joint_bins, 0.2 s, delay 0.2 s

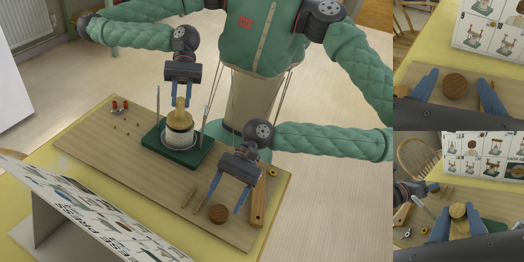R joints 72 40 -69 130 -145 72 59, 719 0 189, 75 42 -51, 48 -88 0, 28. L joints 68 53 -76 115 -158 66 71, 867 233 65, 85 -1 -52, -1 -100 0, 68. Torso joints 549. Base. Camera 1281 327 704, -65 -31 -69, -50 86 9

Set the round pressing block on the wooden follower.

126 128 127 128 125 127 128 50 124 126 128 124 124 125 129 158 128 128 128 128
